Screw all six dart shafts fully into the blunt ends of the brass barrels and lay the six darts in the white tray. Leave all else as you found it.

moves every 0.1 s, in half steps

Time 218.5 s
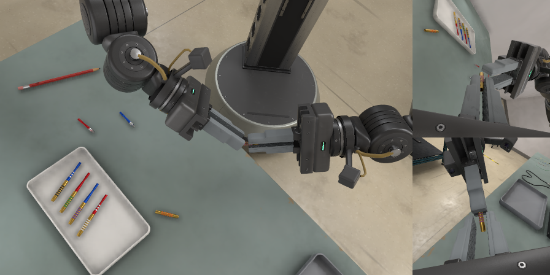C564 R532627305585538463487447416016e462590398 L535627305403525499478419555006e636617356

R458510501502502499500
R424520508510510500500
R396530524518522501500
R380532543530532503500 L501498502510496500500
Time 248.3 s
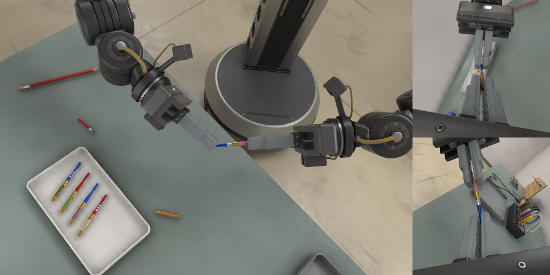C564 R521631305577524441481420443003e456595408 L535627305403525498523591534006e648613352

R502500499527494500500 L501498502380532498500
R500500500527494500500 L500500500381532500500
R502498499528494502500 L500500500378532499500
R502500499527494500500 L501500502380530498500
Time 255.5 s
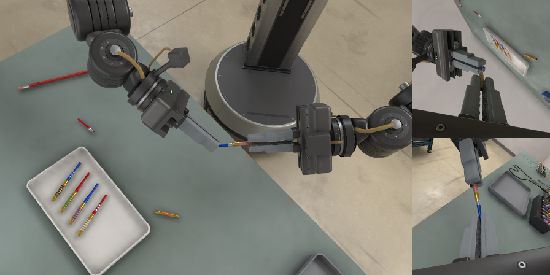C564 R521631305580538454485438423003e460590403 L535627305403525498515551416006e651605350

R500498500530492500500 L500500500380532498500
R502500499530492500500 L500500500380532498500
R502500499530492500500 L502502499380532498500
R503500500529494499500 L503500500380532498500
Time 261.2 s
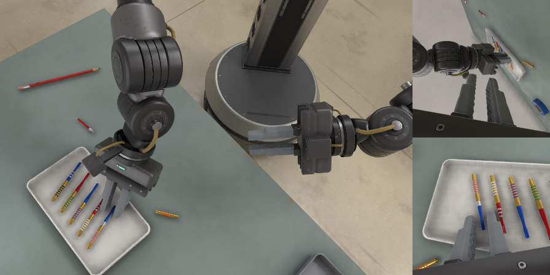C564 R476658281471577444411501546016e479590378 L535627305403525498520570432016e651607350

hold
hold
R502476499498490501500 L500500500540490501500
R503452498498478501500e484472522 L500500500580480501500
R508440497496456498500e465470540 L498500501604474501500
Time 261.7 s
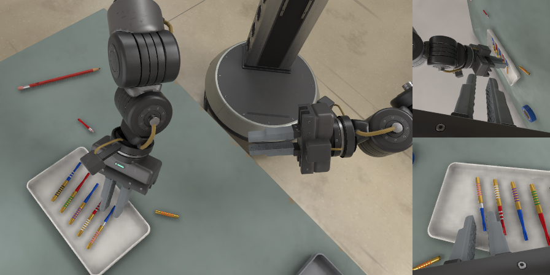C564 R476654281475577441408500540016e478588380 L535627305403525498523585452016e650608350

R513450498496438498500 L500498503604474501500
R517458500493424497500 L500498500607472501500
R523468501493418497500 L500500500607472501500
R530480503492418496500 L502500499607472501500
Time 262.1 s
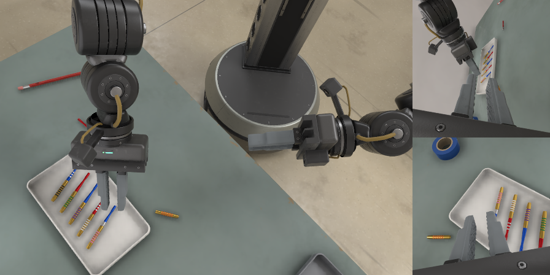C564 R479646281505575434400502496016e470586388 L535627305403525498524594524016e648613352

R536496506492418496500 L501500502606474500500
R539512509492418496500 L502500499607472501500
R536520509493420497500 L500500500606474502500
R536526509493420497500 L500500500607472501500
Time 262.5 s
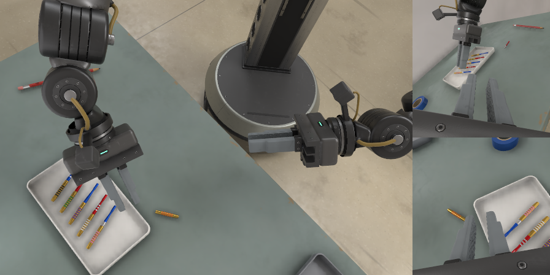C564 R486647282540572443417503445016e472589386 L535627305403525498512555583016e644616353

R536528509493422497500 L502500499606474500500
R536530506493430497500 L500498500606474500500
R537530503493444497500 L500500500600474502500
R526520501496466498500 L500500503567482501500
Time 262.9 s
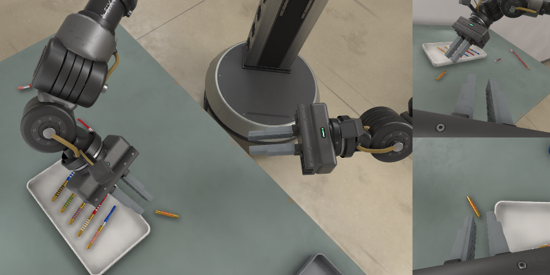C564 R492652283563569464450500413016e486597372 L535627305403525499495488599016e640617354

R514510502 L501500502530492500500
hold
R501498502
hold
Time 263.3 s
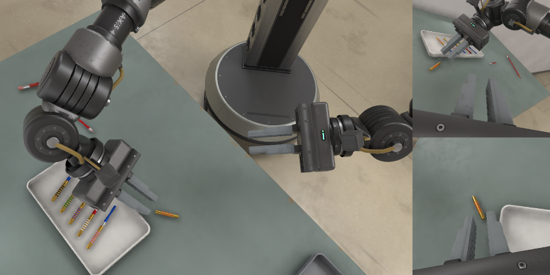C564 R494654283566568468456500410016e489601370 L535627305403525498492474596016e639617355

hold
R510510497
R520516493
R523522491
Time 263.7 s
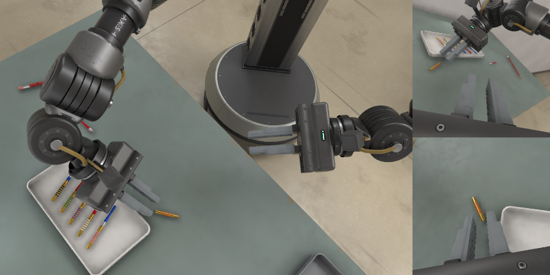C564 R496655283566568468456500410016e490601369 L535627305403525498492475596016e639617355

R523522491
R517518493
R513512493
R506506495501500502500
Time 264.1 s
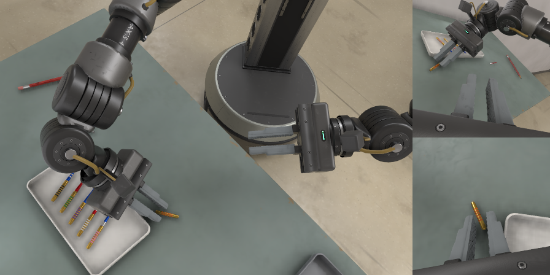C564 R499659281566568468456500410016e492603368 L535627305403525498492475596016e639617355

R506504498501498502484
hold
hold
hold
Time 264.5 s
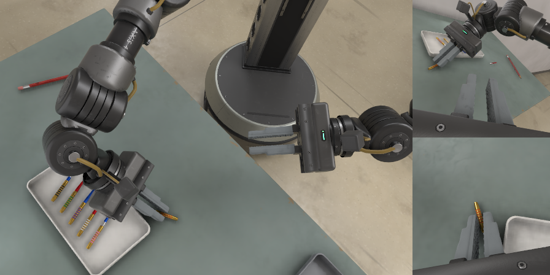C564 R500659281565569469457500410006e493604367 L535627305403525498492475596016e639617355

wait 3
L500500500
hold
hold
R500476500499500498500 L500500500526494501500
R501448502496498498500 L500500500552486500500
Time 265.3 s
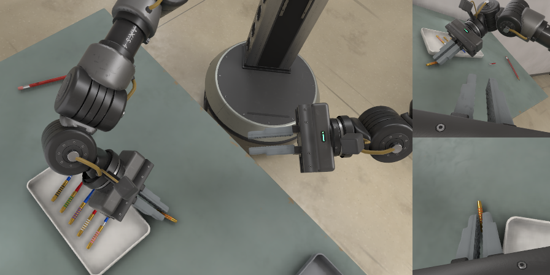C564 R500657281566568468457500410006e493604367 L535627305403525498490465593016e639617355

R504416509483492497500 L501500502569482499500
R512402521472482496500 L502498503570482501500
R520406545460474492500 L501498502570482501500
R532422568451470491500 L498498501566484502500
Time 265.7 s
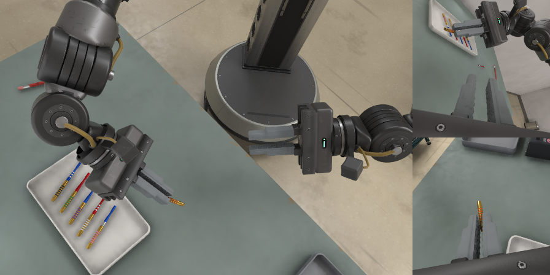C564 R503640286572559464468483407006e481591376 L535627305403525498480427566016e637618356

R541444587447468489500 L498500501543488501500
R551456594447468489500
R569464581453470490500
R583466563460474492500 L503498498500500500500
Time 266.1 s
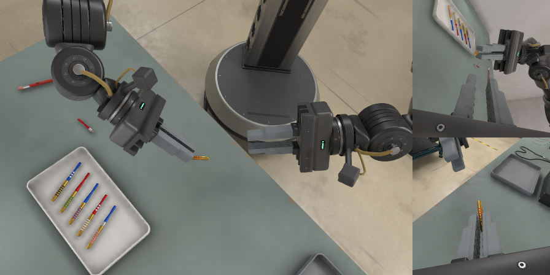C564 R513632302582542462483454413006e463590397 L534627306403525498478419555016e636619356

R581472537474482494500
R565482517488490497500
R540490503
hold
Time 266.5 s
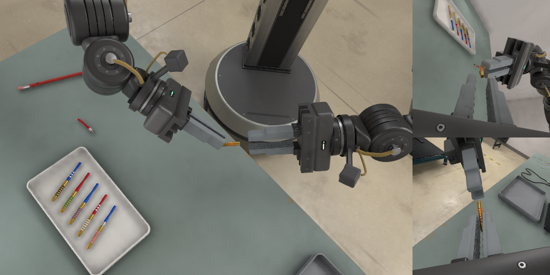C564 R524628305586537464488447416006e461590399 L535627305403525498478419555016e636618356

hold
hold
hold
R510498500
R518496501
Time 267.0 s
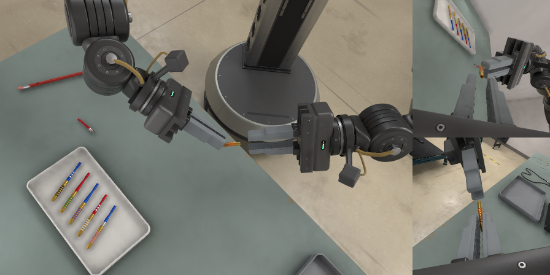C564 R524628305586537464488447416006e462590399 L535627305403525498478419555016e636618356

R527494500498500501500
R527492500
R526492501500498503500
R521494502
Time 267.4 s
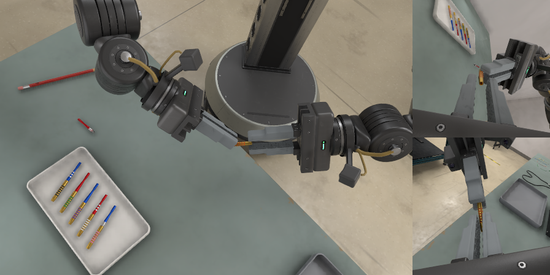C564 R529627306585538464489447416006e462590398 L535627305403525498478419555016e636618356

R516496501
R510498500
hold
hold
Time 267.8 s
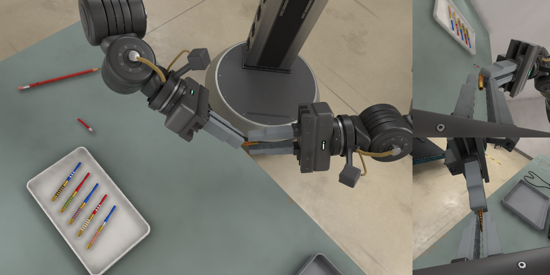C564 R531627306585538465489447416006e463589398 L535627305403525498478419555016e636618356

L500500500500500500484
hold
hold
hold
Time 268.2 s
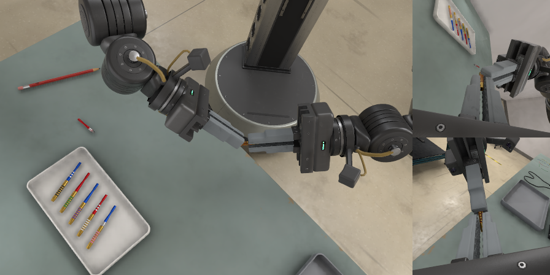C564 R531627306585538465489447416006e463589398 L535627305403525498478419555005e636618356

hold
hold
R500498500498500501510
hold
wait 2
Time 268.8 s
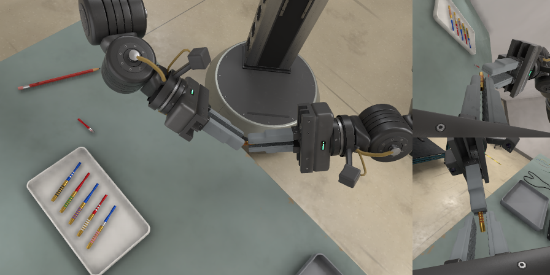C564 R531627306585539464489446416016e463589398 L535627305403525498478419555005e636618356

R487504499502502499500
R460512499504504499500
R425520505511512502500
R392526514522522504500
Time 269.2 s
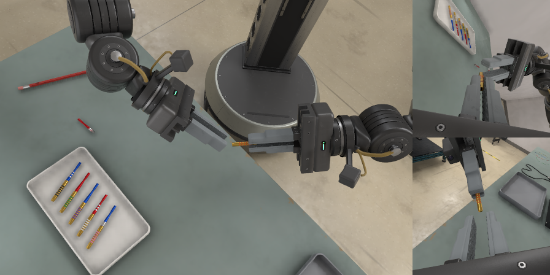C564 R522629306583541462485450415016e461590400 L535627305403525498478419555005e636618356

R376528526532532504500 L500498500508498501500
R368530536540538503500 L501498502523494501500
R370528545540540503500 L501498502534492500500
R369528551540538503500 L500500500540490501500
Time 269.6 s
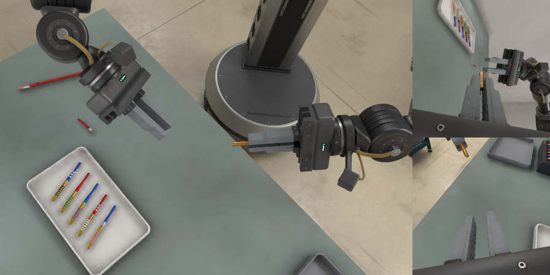C564 R497635313572553454464472411016e456589411 L535627305403525498476412540005e636618356

R368528556538536505500 L500500500533492501500
R366528558537534503500e487498537
R366528560534530505500e488500528
R367530562528526504500e498502511 L500500500502500499500
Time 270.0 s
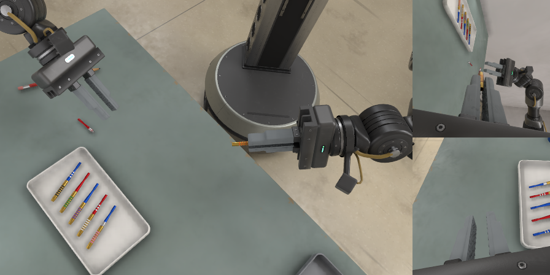C564 R471640324560565453445491417016e452589419 L535627305403525498476408529005e635618357

R370538560525522504500
R376548553520518503500
R410554533514512502500
R465556503508506501500 L502500499
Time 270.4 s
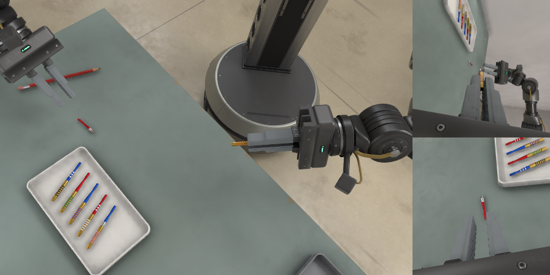C564 R450649333555570455436500423016e453589418 L534627305403525499475407529005e635617357

R505544486504502502500
R513524488
hold
hold
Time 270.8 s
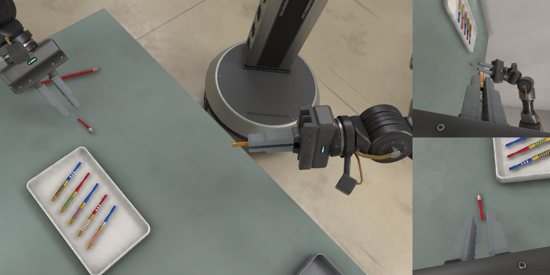C564 R451654331554571455436500423016e453592416 L535627305403525499475407529005e635617357

hold
R507510493
R515518487
R519522486
